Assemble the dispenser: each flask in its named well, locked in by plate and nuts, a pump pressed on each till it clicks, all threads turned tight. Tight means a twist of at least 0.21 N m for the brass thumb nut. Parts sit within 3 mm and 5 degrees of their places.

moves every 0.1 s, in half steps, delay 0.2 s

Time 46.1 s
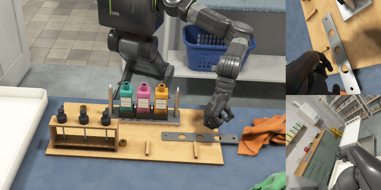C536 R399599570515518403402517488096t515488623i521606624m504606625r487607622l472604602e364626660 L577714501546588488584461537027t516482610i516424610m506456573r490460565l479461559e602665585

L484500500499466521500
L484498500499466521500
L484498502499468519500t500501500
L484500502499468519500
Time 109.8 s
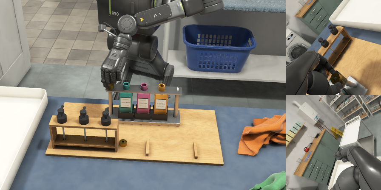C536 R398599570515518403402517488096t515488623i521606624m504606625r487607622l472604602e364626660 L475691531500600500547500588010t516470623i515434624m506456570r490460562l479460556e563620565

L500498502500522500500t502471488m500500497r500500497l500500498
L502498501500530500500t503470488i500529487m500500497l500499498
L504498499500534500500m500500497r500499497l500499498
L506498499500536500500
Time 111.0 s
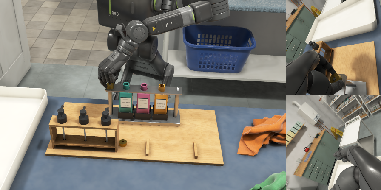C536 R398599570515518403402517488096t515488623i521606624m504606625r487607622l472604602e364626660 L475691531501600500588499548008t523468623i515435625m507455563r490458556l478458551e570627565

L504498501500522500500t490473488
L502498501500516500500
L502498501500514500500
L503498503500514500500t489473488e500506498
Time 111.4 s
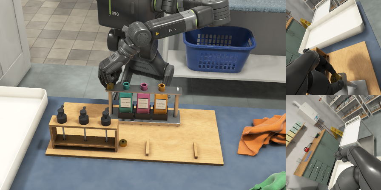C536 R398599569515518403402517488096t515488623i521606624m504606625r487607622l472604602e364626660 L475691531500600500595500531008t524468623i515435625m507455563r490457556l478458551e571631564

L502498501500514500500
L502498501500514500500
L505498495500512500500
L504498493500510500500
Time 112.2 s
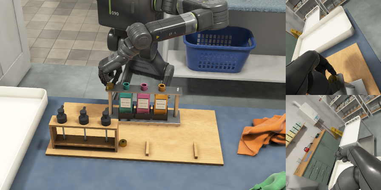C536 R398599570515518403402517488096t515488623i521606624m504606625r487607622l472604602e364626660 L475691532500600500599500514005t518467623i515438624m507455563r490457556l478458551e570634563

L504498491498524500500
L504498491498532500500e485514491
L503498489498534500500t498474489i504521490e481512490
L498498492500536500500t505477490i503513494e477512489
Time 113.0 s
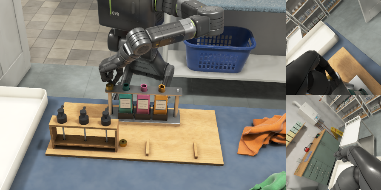C536 R399599570515518403402517488096t515488623i521606624m504606625r487607622l472604602e364626660 L476691532501600501597500476000t517461622i518453620m507457568r490459561l479461555e566639560

Li499497503
L496500491i499498502
Li499499502
Lt501487497i501505497m500500499r500500499l500499499
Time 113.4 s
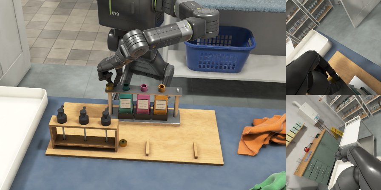C536 R399599570515518403402517488096t515488623i521606624m504606625r487607622l472604602e364626660 L476690532501600501592500460000t515468624i517451624m507456574r490460566l479461560e562641559

Lt502475491i503516491m500500497r500500497l500500497
L498494492t504466485i505524484
L498486492t502472486m500500497r500500497l501500497
L496478493t501473487m500500497r500500497l501499497
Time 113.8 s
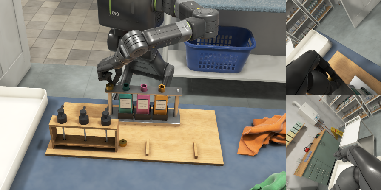C536 R398599570515518403402517488096t515488623i521606624m504606625r487607622l472604602e364626660 L476691532501600501592500460000t518461623i518455622m507456571r490460564l479461557e561641559

L497472495t502472486i505523486m500500497
L497472495t497502501i499494503m500500505r500500504l500500504
L499478494t500489497i501504498m500500504r500500503l500500503
Lt498500501i499495502m500500505r500500504l500501504
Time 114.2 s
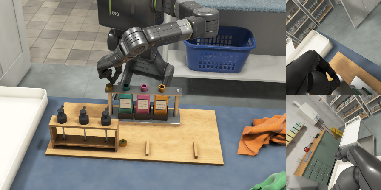C536 R398599570515518403402517488096t515488623i521606624m504606625r487607622l472604602e364626660 L476687531501600501592500461000t517461623i518455623m507456568r490460561l479460555e561640559

L500494502t499496501i499498501
L501496504i499499501l500500501
Lt500495500
Lt501489496i502511496m500500499
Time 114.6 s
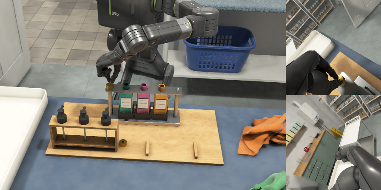C536 R398599569515518403402517488096t515488623i521606624m504606625r487607622l472604602e364626660 L475685530500600501592500461000t515461625i517448625m507457574r490460565l479461559e561639559

Lt502479491i504521491m500500497r500500498l500500498
L500498502500496500500t502486494i503515494m500500498
L500498502500490500500t501504499i500495500m499500500r500500499l500500499
L500498502500480500500t501522500i498477501m500500502r500500502l500500501
L502498501500470500500t500526500i497475500m500500502l500500502
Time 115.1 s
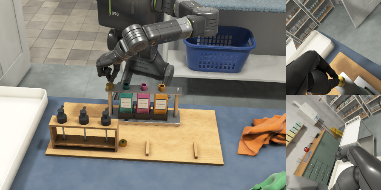C536 R398599570515518403402517488096t515488623i521606624m504606625r487607622l472604602e364626660 L475685531500600501593500463000t515459624i519450625m507457572r490460564l479461558e562639559

L502496501498464500500t499521501i497478500
L500496502498462500500
L500498502500460500500e524482513
L500498502500460500500t501500500i500499500
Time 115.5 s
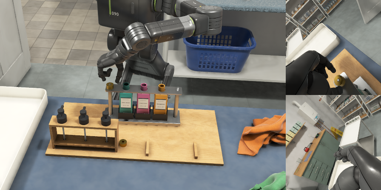C536 R398599570515518403402517488096t515488623i521606624m504606625r487607622l472604602e364626660 L475685531500600500599500483028t515483624i516424626m506457574r490460566l479461560e567637561

L500498502500460500500
L500498502500460500500t500499500
L500496502498460500500e509470512
L500496502498462500500
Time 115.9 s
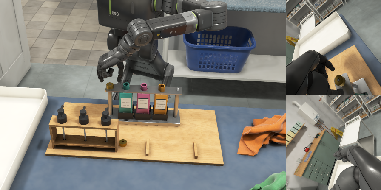C536 R398599570515518403402517488096t515488623i521606624m504606625r487607622l472604602e364626660 L475685531501600501600499508030t515484625i515422626m506457574r490460566l479461560e569634563

L500496502500462500500
L500498502500460500500
L500498500500460500500
L500498502500462500500e492470508
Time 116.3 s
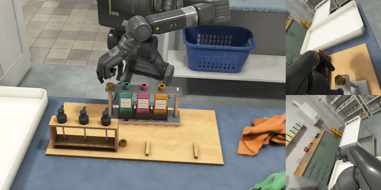C536 R398599570515518403402517488096t515488623i521606624m504606625r487607622l472604602e364626660 L475685530500600500594499535029t515484625i515422626m506457574r490460566l479461560e571629565

L500496502500462500500
L500496502498460500500
L500496502498460500500
L500498502500460500500
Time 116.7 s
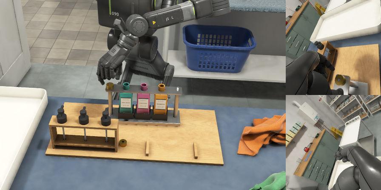C536 R398599570515518403402517488096t515488623i521606624m504606625r487607622l472604602e364626660 L475685530500600501581499559029t515484625i515422626m506457574r490460566l479461560e569623566

L500496502500460500500
L500498502500462500500e473478500
L500498502500470500500
L500498502500478500500
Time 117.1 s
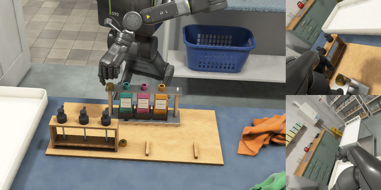C536 R398599570515518403402517488096t515488623i521606624m504606625r487607622l472604602e364626660 L475685530500600500558500581029t515484625i515422626m506457574r490460566l479461560e565618567

L500498502500488500500
hold
hold
L502504501
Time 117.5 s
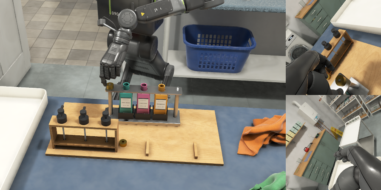C536 R398599570515518403402517488096t515488623i521606624m504606625r487607622l472604602e364626660 L475685530500600500547500588029t515484625i515422626m506457574r490460566l479461560e563617567

L500512502
L501518504
L500518502
L502518501500498500500
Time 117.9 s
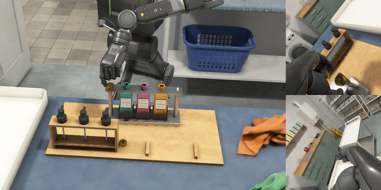C536 R398599570515518403402517488096t515488623i521606624m504606625r487607622l472604602e364626660 L475686530500600500547500588029t515484625i515422626m506457574r490460566l479461560e562617567

L502514501
L503508503
hold
hold
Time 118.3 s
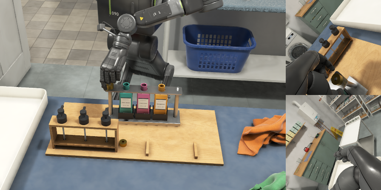C536 R398599570515518403402517488096t515488623i521606624m504606625r487607622l472604602e364626660 L475690530500600500546500589029t515484625i515422626m506457574r490460566l479461560e562619566

hold
L500498500t500495500i500506500
L500498500498500500500t501489498i501511498m500500499r500500499l500500499
Lt500498500i500502500m500500501r499500500l501500500
Lt500494499i500507499m499500500
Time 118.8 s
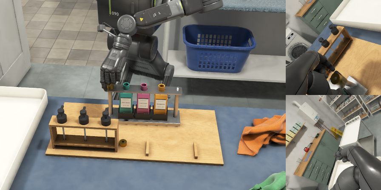C536 R398599570515518403402517488096t515488623i521606624m504606625r487607622l472604602e364626660 L475691530500600500546500589026t515481625i515425626m506457574r490460566l479461560e562619565

Lt499502501i499498501m500500501
Lt500501500
hold
Lt500495500i500505500
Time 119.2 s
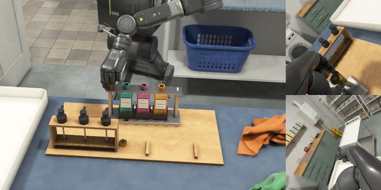C536 R398599570515518403402517488096t515488623i521606624m504606625r487607622l472604602e364626660 L475691530500600500546500589020t515478624i515428626m506457574r490460566l479461560e562619565

L500496502t500495500
Li500506500
Lt500496500i500506500
Lt501500500i500502500
Lt501488497i502513496m500500498r500500499l500500499
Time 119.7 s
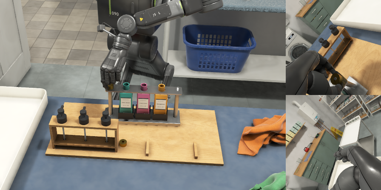C536 R398599570515518403402517488096t515488623i521606624m504606625r487607622l472604602e364626660 L475691530500600500546500589014t515474624i515433626m506457574r490460566l479461560e562619565

Lt502476492i504525490m500500497r500500497l500500497
L503498503t503467487i506532485m500500497
Lm500500497r500500497
Lt502468487i506532486m500500497r500500497l501499497
L501496504500508500500i506532485m500500497
L501496504500522498500m500500497r500500497e511500503
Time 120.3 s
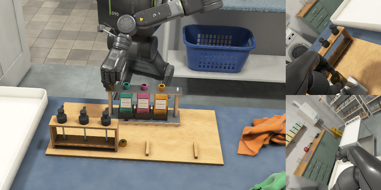C536 R398599570515518403402517488096t515488623i521606624m504606625r487607622l472604602e364626660 L475691530500600500546500589010t516471624i515436625m507456571r490460563l479461557e562619565

L500496502500532500500m500500497r500499497l500500498
L500496502500536500500
L504496501500536500500m500500497r500499497l500500498
L504496501500536500500
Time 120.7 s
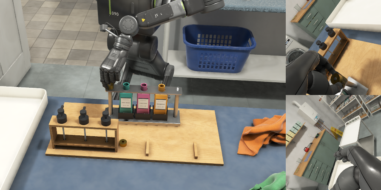C536 R398599570515518403402517488096t515488623i521606624m504606625r487607622l472604602e364626660 L475691530500600500557500582010t517471624i516436625m507456567r490460560l479460554e564620566

L504498499500536500500
L504496499498536500500t498470487m500499498r500499499l500499499e515514501
L504496499498536500500
L502496500500536500500
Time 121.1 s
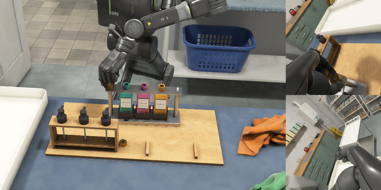C536 R398599570515518403402517488096t515488623i521606624m504606625r487607622l472604602e364626660 L475691530501600500575500566009t520470624i516436625m507456564r490459557l478460552e568623566

L502498501500536500500t495470487i506532485r500498499l500499499
L502496501500536500500
L502498501500536500500
L501498504500536500500t493471488
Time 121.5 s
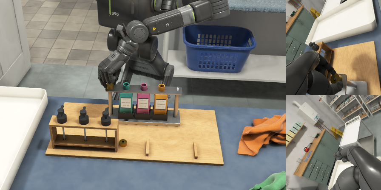C536 R398599570515518403402517488096t515488623i521606624m504606625r487607622l472604602e364626660 L475691530500600499590500543009t521470624i515436625m507455563r490457556l478458551e570628565

L501498504500532500500e496518493
L501498504500524500500
L501498504502516500500
L502498501500514500500t490471487i506533484
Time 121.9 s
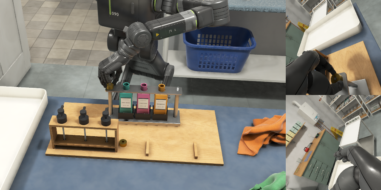C536 R398599570515518403402517488096t515488623i521606624m504606625r487607622l472604602e364626660 L475690530500600499597500522009t523469623i515436625m507455563r490457556l478458551e570632564

L505496495500512500500
L504496493500512500500
L504498491500516500500t495472488i504530486
L504496491498524500500
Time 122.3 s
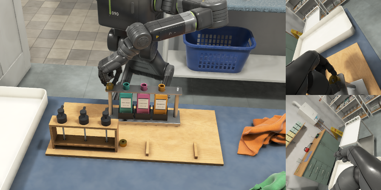C536 R398599570515517403402517488096t515488623i521606624m504606625r487607622l472604602e364626660 L475691532500600500599500514007t517468623i517438624m507455563r490457556l478458551e570633563

L504498493498532500500
L504498491498534500500
L498498492500536500500t505474489i502513493
L494496493498534500500e475506490
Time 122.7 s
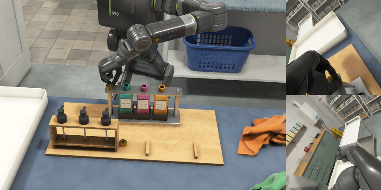C536 R398599570515518403402517488096t515488623i521606624m504606625r487607622l472604602e364626660 L476690531500600500600500498000t513463622i519455619m507455563r490457556l478458551e569636562

L492496494498534500500i502513493
L492496494498534500500t504475489i503515492
L492498494500528500500t504474488
Lt504473487i503516491
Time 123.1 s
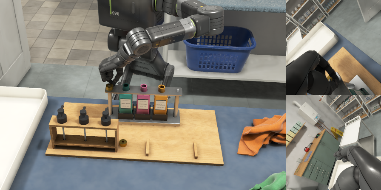C536 R399599570515518403402517488096t515488623i521606624m504606625r487607622l472604602e364626660 L476690531500600499596500474000t515461622i519456619m507455563r490457556l478458551e565639560

Lt500503502i498490506m499501512r500503510l501503509
L494498493498500500500
L494500493i498492505
L496500493t499491498i499497501m500499502
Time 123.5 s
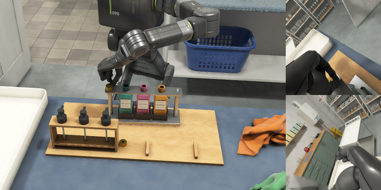C536 R399599570515518403402517488096t515488623i521606624m504606625r487607622l472604602e364626660 L476690531500600500592500462000t516464624i518456621m506457569r490459561l478460555e562640559

L496494491t501478493i502511494m500500497r500500498l500499498
L498488490t502467485i504521486r500500497l501500497
L496480493t502467483i505524484m500500497l501500497
L497476495i504524485m500500497r500500497l501499498
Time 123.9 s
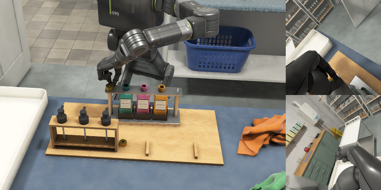C536 R399599570515518403402517488096t515488623i521606624m504606625r487607622l472604602e364626660 L476690531500600500592500461000t519460624i518454623m506456573r490460564l479461558e562640559

L497474495m501500497r500500497l501500498
L499478494m501500497l500500498
L500488500t499471485m500500497r500500497l500500498
Li505526484m500500497l500500498
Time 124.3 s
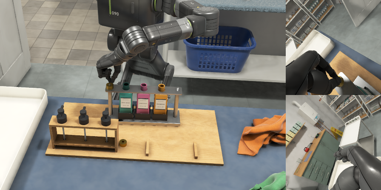C536 R398599570515518403402517488096t515488623i521606624m504606625r487607622l472604602e364626660 L475686530500600499592500461000t521458623i518452623m506456569r490460561l479460555e561639559

Lm500500497r500499497l500499498
Lt499470484m500500497l500499498
L500498502500498500500t498472485i505525485
L500498502500492500500t497488493i502510494m500500502r500501502l500500502
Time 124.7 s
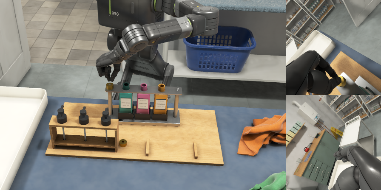C536 R398599570515518403402517488096t515488623i521606624m504606625r487607622l472604602e364626660 L475685530500600499592500462000t521459623i517451624m507456565r490459558l479460553e561638559

L500498502500486500500t495512500i499485502m500500505r500501506l500501503
L500498502500476500500t495526501i498470502m500500509r500501505l500501507
L502498501500466500500t495526501
L502498501500462500500t498517501i498482501m500500505r500500502
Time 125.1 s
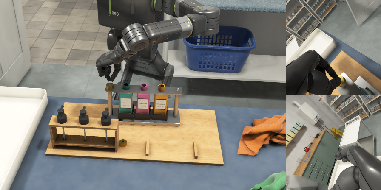C536 R398599570515518403402517488096t515488623i521606624m504606625r487607622l472604602e364626660 L475685530500600499594500466000t520461623i517450623m507456566r491460559l478460554e562638559

L502498501500460502500r500500502
L500496502500462502500e522478513
L500498502500460500500r500500502
L500496502498460500500t500499500i501501499
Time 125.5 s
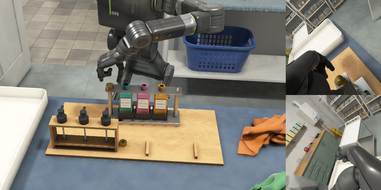C536 R398599570515518403402517488096t515488623i521606624m504606625r487607622l472604602e364626660 L475685530500600500600500491031t515485624i515421626m507456574r491460564l478460559e567636561

L500498502500460500500
L500496502500462500500
L500498502500460500500i500501500
L500498502500460500500e499468511
